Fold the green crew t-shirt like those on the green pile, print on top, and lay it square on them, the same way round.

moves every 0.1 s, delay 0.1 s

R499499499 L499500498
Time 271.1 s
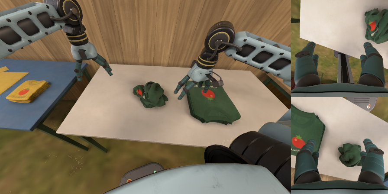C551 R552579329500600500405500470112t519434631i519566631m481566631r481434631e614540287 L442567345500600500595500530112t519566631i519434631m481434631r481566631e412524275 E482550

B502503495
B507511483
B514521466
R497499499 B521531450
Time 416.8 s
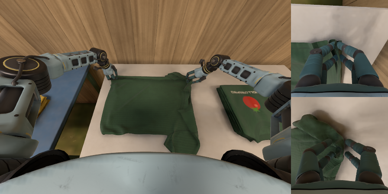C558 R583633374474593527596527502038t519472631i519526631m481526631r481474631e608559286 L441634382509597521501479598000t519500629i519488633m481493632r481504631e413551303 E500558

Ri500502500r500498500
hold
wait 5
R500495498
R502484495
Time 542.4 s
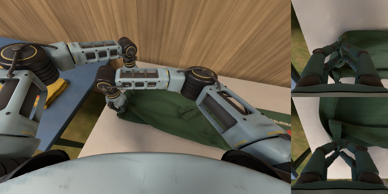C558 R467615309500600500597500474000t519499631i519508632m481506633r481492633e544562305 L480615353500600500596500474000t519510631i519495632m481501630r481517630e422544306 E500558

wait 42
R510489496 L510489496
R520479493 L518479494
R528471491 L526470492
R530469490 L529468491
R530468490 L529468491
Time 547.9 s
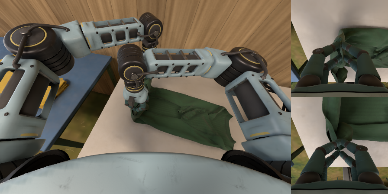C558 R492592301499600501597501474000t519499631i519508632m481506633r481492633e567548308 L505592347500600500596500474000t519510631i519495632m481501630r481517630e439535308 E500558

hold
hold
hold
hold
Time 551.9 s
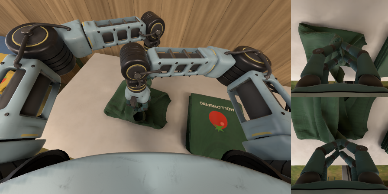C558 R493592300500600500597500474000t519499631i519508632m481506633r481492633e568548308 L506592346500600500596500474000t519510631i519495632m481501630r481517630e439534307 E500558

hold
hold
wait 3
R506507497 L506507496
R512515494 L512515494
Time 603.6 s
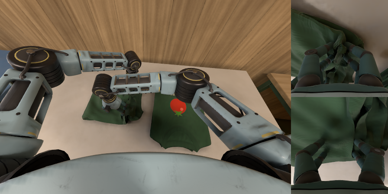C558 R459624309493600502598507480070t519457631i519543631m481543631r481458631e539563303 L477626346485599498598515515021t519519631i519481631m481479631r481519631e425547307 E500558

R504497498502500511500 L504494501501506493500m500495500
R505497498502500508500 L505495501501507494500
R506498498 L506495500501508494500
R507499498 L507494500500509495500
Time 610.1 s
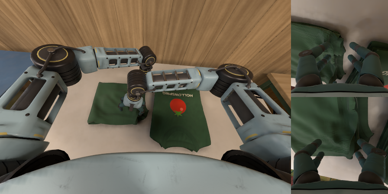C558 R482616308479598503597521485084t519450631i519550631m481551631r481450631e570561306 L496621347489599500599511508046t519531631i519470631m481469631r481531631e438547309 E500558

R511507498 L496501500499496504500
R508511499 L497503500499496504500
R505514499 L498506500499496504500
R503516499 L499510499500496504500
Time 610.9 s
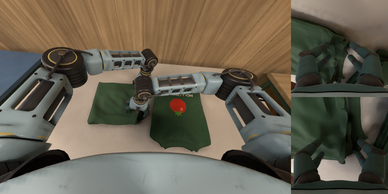C558 R487623307479598502597521487084t519450631i519550631m481551631r481450631e575564304 L494625347481598497597519518046t519531631i519470631m481469631r481531631e442549309 E500558

R500503499
hold
hold
hold
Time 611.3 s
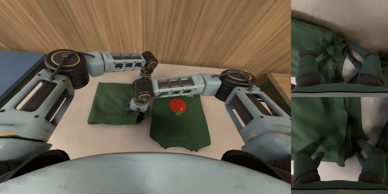C558 R487625307479598502597521487084t519450631i519550631m481551631r481450631e575565304 L494627347481598497597519518046t519531631i519469631m481469631r481531631e443550309 E500558

hold
hold
L499499499m500499500
R499500500 Li500499500
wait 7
L499501499
R499501499
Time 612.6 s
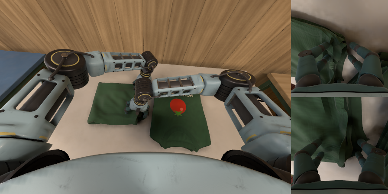C558 R487625308479598502597521487084t519450631i519550631m481551631r481450631e574565304 L494627347481598497597519518047t519531631i519469631m481469631r481531631e443550309 E500558

L499502499
R499502499 L499502499
R499502499
R499503499 Lm500501500
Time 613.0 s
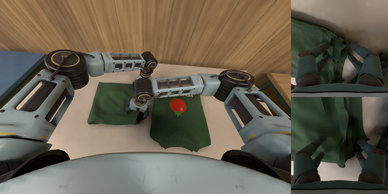C558 R487626308479598502597521487084t519450631i519550631m481551631r481450631e574565304 L493628347481598497597519518047t519531631i519469631m481468631r481531631e443551309 E500558

hold
R500502499 L500501499i500501500
R500502499
R499503499
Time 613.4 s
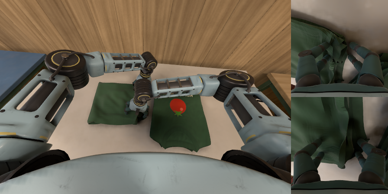C558 R487627308479598503597521487085t519450631i519551631m481551631r481450631e574565304 L493628347481598497597519518046t519531631i519469631m481469631r481531631e443551309 E500558

Rm500500501 Li500500501
Lm500501501
hold
R500502499
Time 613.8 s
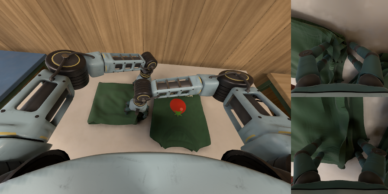C558 R486627308480598502597520487085t519450631i519551631m481551631r481450631e573566305 L493628347481598497597519518046t519531631i519469632m481469631r481531631e443551309 E500558

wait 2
Li500501500
Rt500506500i500494500m500495500r500505500 L499501499t500495500i500506499m500507499r500496500
R502502499 L498502499500500501500r500495500
R503503499501500500500r500505500 L497502498500500502500t500495500
R503503499t500506500i500494500m500494500r500505500 L496501498499500503500t500495500i500505500m500505500r500495500
R503503499t500506500i500494500m500494500r500505500 L495501498499500504500t500495500i500505500m500505500r500496500
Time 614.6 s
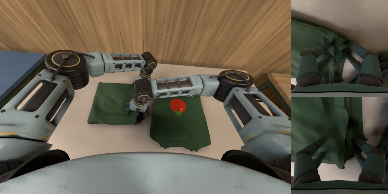C558 R487627308480598502597520487075t519455631i519547631m481548631r481454631e574566304 L493628347481598497596519518038t519527631i519473631m481474631r481527631e443551309 E500558

R503503499500500500500i500494500m500494500r500505500 L495502499499500504500t500495500m500505500r500496500
R504503499t500505500i500494500m500494500r500505500 L495502498499500505500t500495500i500505500m500505500r500496500
R504504499500500499500t500505500i500494500m500494500r500505500 L496502498499500505500t500495500i500505500m500505500r500496500
R504504499t500505500i500494500m500494500r500505500 L495502498499500506500t500495500m500505500r500496501
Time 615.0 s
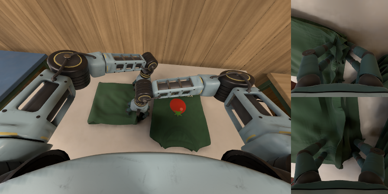C558 R488627308481598502597519487064t519461631i519541631m481542630r481459631e574565304 L492628347477597496596524518028t519521631i519477631m481479631r481523631e444551309 E500558

R503503499500500499500t500505500i500494500m500494501r500505500 L495502498499500507500t500495500i500505500m500505500r500496501
R503503499t500505500i500495501m500494501r500505500 L495502499499500508500t500495500i500505500m500505500r500496501
R503503499500500499500t500505500i500495501m500495501r500505500 L495501499t500495500i500505500m500505500r500496501
Rt500505500i500495500m500495500r500505500 L496501499499500505500t500495500i500505500m500506500r500496500
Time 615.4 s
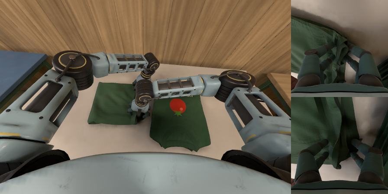C558 R490628307482598502598518487051t519467631i519534631m481536631r481464631e575565304 L490628347469595494593532517017t519515631i519482631m481484631r481517631e448552309 E500558

R500503499t500505500i500495500m500495500r500505500 L496501498t500495500i500506500m500506500r500495500
R498503500t500505500i500495500m500495500r500505500 L497502498t500494500i500506500m500506500r500495500
R497502500500500501500t500505500i500495500r500501500 Lt500494499i500506499m500507499r500495500
R496502500500500502500t500505500i500495500m500496501r500499500 Lt500493499i500507499m500508499r500494500
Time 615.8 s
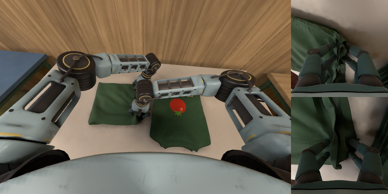C558 R490628307483599502598517487042t519472631i519530631m481532630r481467631e575565304 L489628347466594494592535517011t519511632i519485632m481488632r481515631e449552308 E500558

R495502499501500503500t500505500i500496500m500496501 Lt500497499i500503499m500508499r500494499
R495502499501500504500t500505500i500496501m500496501 L498503499t500499499m500503499r500493499
R496502500501500504500t500505500i500496500m500496500 L498503499t500490496i500516494m500516493r500486494
R496502500501501505500t500505500i500495500m500496500 Lt500479488i500532482m500532480r500470482
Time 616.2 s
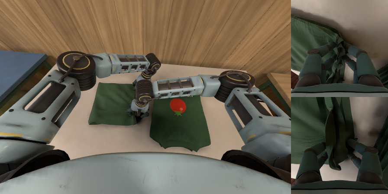C558 R489628307481598503597519488032t519477631i519526631m481527631r481466631e575566304 L489628347466594494592535517009t519510632i519485632m481489633r481513632e449552309 E500558

R496503500501501505500t500506500i500495500m500496500 Lt500470481i500544468m500544465r500459468
R496502500501500506500t500506500i500495500m500496501 Lt500471480i500545466m500544464r500459467
R496502500501500506500t500506500i500495500m500496501 Li500544466m500543464
R496502500501500507500t500506500i500495500m500497501
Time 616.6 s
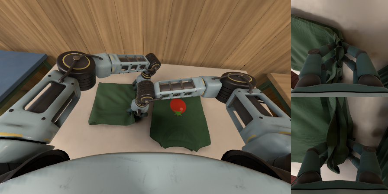C558 R487628308476597504596524487022t519482632i519520631m481522630r481466631e577567304 L489628347466594494592535517004t519506630i519487632m481491632r481510630e449552309 E500558

R496502500501500508500t500507499i500495500m500496500
R497502500501500508500t500507499i500495500m500496500 L500503499
R498502500t500507499i500495500m500496500
R499502500500500503500i500495500m500496501
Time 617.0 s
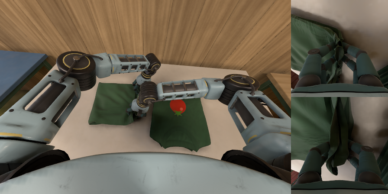C558 R486628308468595505594532488013t519488632i519517631m481517630r481466631e580568302 L489628347465594494592535517004t519506630i519487632m481491632r481510630e449552309 E500558

Rt500501500i500495500
R499503500t500500499i500494500m500496501
Ri500494499m500495500
Ri500493499m500495500
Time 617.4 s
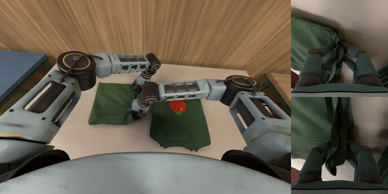C558 R486628308465594505593535488010t519488632i519514632m481513631r481466631e581569302 L489628347465594494592535517004t519506630i519487632m481491632r481509630e449552309 E500558

R499502499i500493499m500495500
Rm500495500
Rt500502499i500499499m500494500 L500502499
Rm500494500
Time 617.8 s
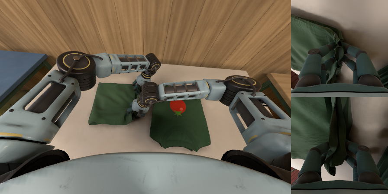C558 R486628308465594505593535488008t519486632i519510632m481509632r481465631e580569302 L489628347465594494592535517004t519506630i519487632m481491632r481509630e449552309 E500558

Rm500494499
Rt500504499i500495499m500496498r500503500
Rt500515493i500478489m500479488r500523495
Rt500526486i500464476m500467474r500540485
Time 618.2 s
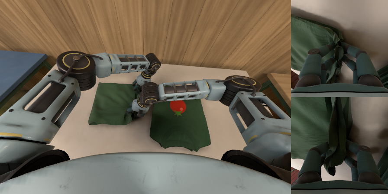C558 R486628308465594505593535488008t519486632i519511631m481504631r481466631e580569302 L489628347465594494592535517003t519506630i519487632m481491632r481509630e449552309 E500558

Rt500531480i500458466m500463466r500546477
Rm500466469r500541479
hold
Rt499530482
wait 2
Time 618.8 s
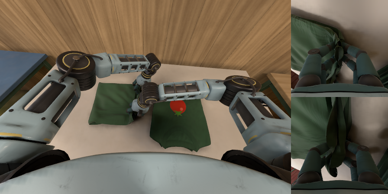C558 R485628308465594505593535488004t519488631i519508631m481498628r481475630e580569302 L489628347465594494592535517003t519506630i519487632m481491632r481509630e449552309 E500558

hold
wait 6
R500494499 L499495500501501499500
R498486499 L498487500
R496479500499500497500 L496480500501502497500
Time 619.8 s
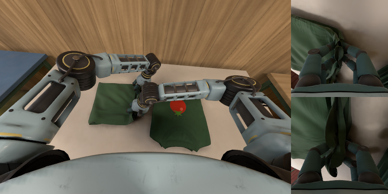C558 R485628308465594505593535488004t519488631i519508631m481498628r481475630e581569302 L489628347466594494592535517003t519506630i519487632m481491632r481509630e449551309 E500558

R495476499499500495500 L495476499501502495500
R494475499499500494500 L494475499501503494500
R493475498499500494500 L494475499501504493500
R493475499499500494500 L494475500500504494500
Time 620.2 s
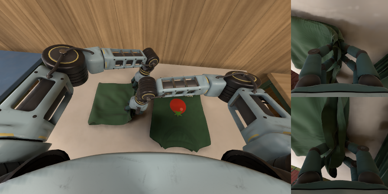C558 R484620308469595504594531488004t519488631i519508631m481498628r481475630e577565303 L488621347470595496594531515003t519506630i519487632m481491632r481509630e443547309 E500558

R494476499499500494500r500538480 L495477500500504494500
R496483500 L496483500
R498491499
hold
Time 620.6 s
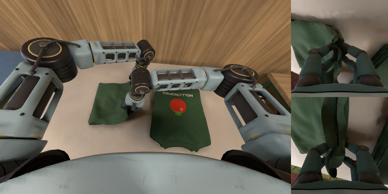C558 R483613308475597503596525488004t519488631i519508631m481498628r481476630e572560306 L486613347476597497596524511003t519506630i519487632m481491632r481509630e436542308 E500558

hold
hold
hold
R500499499 L500499499
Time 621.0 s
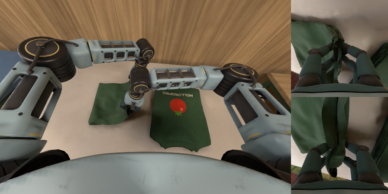C558 R482612308476597503596524488004t519488631i519508631m481498628r481476630e572560306 L486613347476597497597524510003t519506630i519487632m481491632r481509630e436542308 E500558

R500496499e500495500 L500495499e500496500
R500489499e499489500 L500489499e500490500
R500481499e499480500 L500481499e500481500
R500473498e500474500 L500474498e500474500
R500466499e500469501 L500466498e500469500
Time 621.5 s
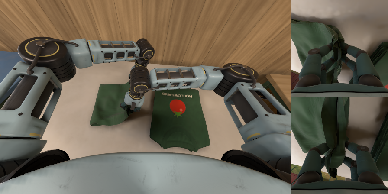C558 R482612308476597503596524488004t519488631i519508631m481498628r481476630e572560306 L486613347476597497597524511003t519506630i519487632m481491632r481509630e436542308 E500558

R501466499e500470501 L500466499e500470500
R501469499e500472501 L500468499e500473500
R501474499e499476500 L500473499e500476500
R500475499e499476500 L500475499e500476500
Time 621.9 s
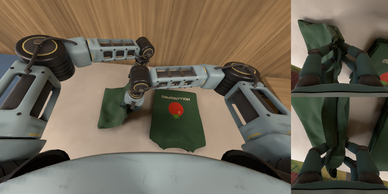C558 R482610308476597503596524488004t519488631i519508631m481498628r481476630e572559306 L486611347476597497597524511003t519506630i519487632m481491632r481509630e436541308 E500558

R500474499e499475500 L500474499e500475500
R500473498e499474500 L500474499e501475500
R500474498e499474500 L500474499e500475500
R500473499e499473500 L500473499e500474500
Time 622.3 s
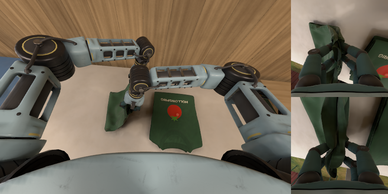C558 R482610308476597503596524488004t519488631i519508631m481498628r481476630e572559306 L486611347476597497597524511003t519506630i519487632m481491632r481509630e436541308 E500558

R500474499e499473500 L500474499e501474500
R500478499e500475500 L500478499e501476500
R500486499e500483500 L500486499e501484500
R500493499e500493499
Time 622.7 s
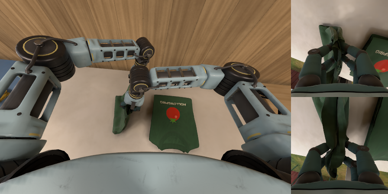C558 R482611308476597503596524488004t519488631i519508631m481498628r481476630e572559306 L486612347476597497597524511003t519506630i519487632m481491632r481509630e436541308 E500558

R500497499500501500500e500497500 L500497499501500499500
hold
hold
hold
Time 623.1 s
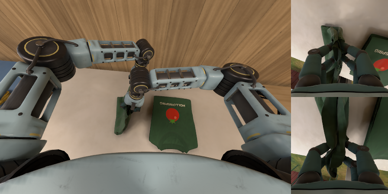C558 R482612308476597503596524487004t519488631i519508631m481498628r481476630e572559306 L486613347477597498597523511003t519506630i519487632m481491632r481509630e436542308 E500558

hold
hold
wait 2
R501486499500498498500 L499484499500500499500
R503473499500497496500 L498469499500500497500
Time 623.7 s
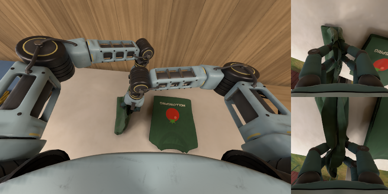C558 R482612308476597503596524487004t519488631i519508631m481498628r481476630e572559306 L486612347477597498597523511003t519506630i519487632m481491632r481509630e435541308 E500558

R503462499500496494500 L497456499501500495500
R503460498499495494500 L497454498501500494500
R503460498499495494500 L497453498501500494500
R503460499499495494500 L497453499501500494500
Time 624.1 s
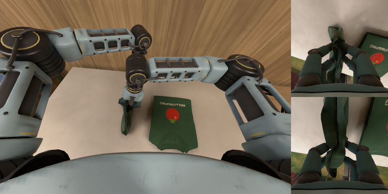C558 R484600308482598502598519492004t519488630i519508631m481499629r481476630e570553307 L485599347482598499598518511003t519506630i519487632m481491632r481509630e431536307 E500558

R504460499500495493500 L497453499500500495500
R504459499500495493500 L497453499500500495500
R504460499500495494500 L497454498500500495500
R504462499499494494500 L497456498501498495500
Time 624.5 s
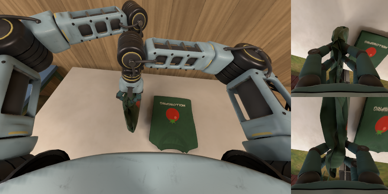C558 R485587308489599501599511498004t519488630i519509631m481499629r481476630e567546308 L485583347489599499599511511003t519506630i519487632m481492632r481510630e427530305 E500558

R508471500500491495500 L497466498501495495500
R512480501500487495500 L497477497501491496500
R515488502501485496500e507489498 L496487497501488496500
R516491503501484496500e510485497 L497490497501487496500
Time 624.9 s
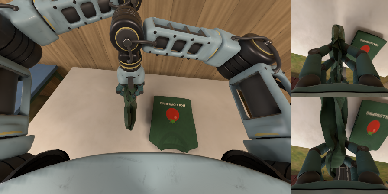C558 R488578308494600500599506509004t519488630i519509631m481499629r481476630e565540308 L484573347494600500598506517003t519506630i519487632m481492631r481510630e425526303 E500558

R517492502501483496500 L497490497501487496500
R517491502501483496500 L496490496501487496500
R517491501501483496500e508490497 L496490496501487496500
R516491502501483496500e511484495 L496490497501487496500
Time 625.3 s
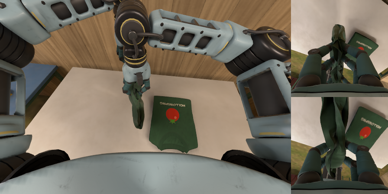C558 R493575309499600500596501528004t519488630i519508631m481499629r481476630e568536306 L482570346499600500595501532003t519506630i519487632m481492631r481510630e421525302 E500558

R516493503501483496500e510485495 L496491497501487497500
R516493504501483496500e511484494 L497492496501486497500
R516495505501483496500e512486494 L498494495501485497500
R516497507502483497500 L499497495502485497500
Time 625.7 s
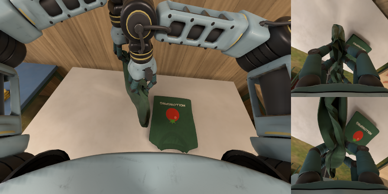C558 R499573311503600502589497546003t519488630i519508631m481499629r481477630e572531305 L481567345503600501589497546003t519506630i519487632m481492631r481510630e418524300 E500558

R516499508502483497500 L499499494502485497500
R516499509502483497500 L499499494503485498500
R516499509502483497500 L499499494502484498500
R515499509502483497500 L499499494502484498500
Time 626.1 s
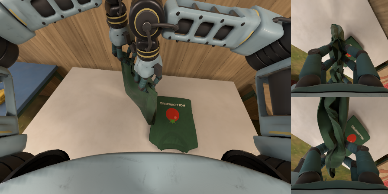C558 R504573314505600505578493562003t519488630i519508631m481499629r481477630e576529303 L481567344505600505579493561003t518506630i519487632m481492631r481509630e415524299 E500558

R515499509502483497500 L499499494502484497500
R515499509502483497500 L500499494503485497500
R516499509503483498500 L499499494503485498500
R515499509503482498500 L499499494502485498500e495495495
